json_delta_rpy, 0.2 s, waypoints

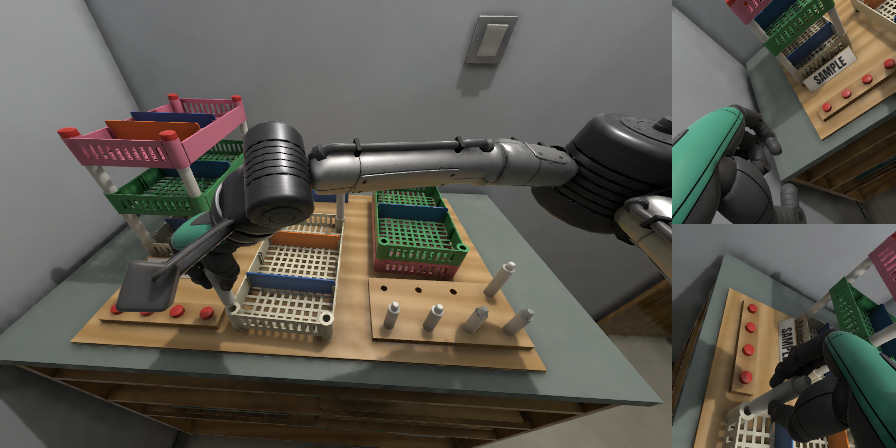R 355 133 1028, 5 8 -100, 48 87 9, 9, tips 15 36 123, 24 60 125, 6 60 124, -10 43 56, -22 42 51. L 226 445 1112, 0 0 -100, -99 15 0, 19, tips 17 -23 107, 17 -71 107, 7 -44 74, -10 -40 66, -21 -39 60. Base. Camera 147 -9 1297, 76 -9 -64, -10 -99 1

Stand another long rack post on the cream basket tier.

{"right": {"position": {"x": -0.4, "y": 0.1, "z": -1.6}, "rotation": {"roll": 0.3, "pitch": -0.3, "yaw": 0.0}, "grip": 0.00, "thumb": {"thumb_x": 2.3, "thumb_y": 22.9, "thumb_z": -9.1}, "index": {"index_x": -2.3, "index_y": -12.2, "index_z": -4.7}, "middle": {"middle_x": -0.2, "middle_y": -10.6, "middle_z": -5.1}, "ring": {"ring_x": -0.2, "ring_y": -0.5, "ring_z": 0.5}, "little": {"little_x": 0.5, "little_y": -0.4, "little_z": 0.3}}, "left": {"position": {"x": 0.0, "y": 0.2, "z": -0.1}, "rotation": {"roll": 0.0, "pitch": 0.0, "yaw": 0.2}, "grip": 0.20, "thumb": {"thumb_x": -0.1, "thumb_y": 0.0, "thumb_z": 0.2}, "index": {"index_x": 0.5, "index_y": -0.4, "index_z": 0.4}, "middle": {"middle_x": -0.1, "middle_y": 0.0, "middle_z": 0.6}, "ring": {"ring_x": -0.1, "ring_y": 0.3, "ring_z": 0.0}, "little": {"little_x": 0.3, "little_y": -0.4, "little_z": 0.0}}}
